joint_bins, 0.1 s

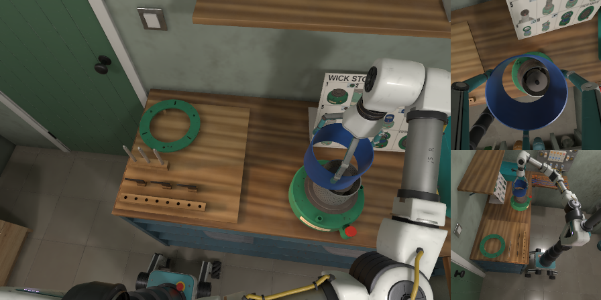R joints 90 76 -68 73 -97 110 -52, 486 -563 1185, 0 0 -100, -67 -74 0, 156, tips 0 -84 200, 72 43 200, -74 43 200. Torso joints 463. Base. Camera 109 -331 1893, 44 10 -89, 14 -99 -4

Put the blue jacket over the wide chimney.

127 130 128 127 128 127 124 206 128 128 128 128 128 128 128 128 128 128 128 128 128
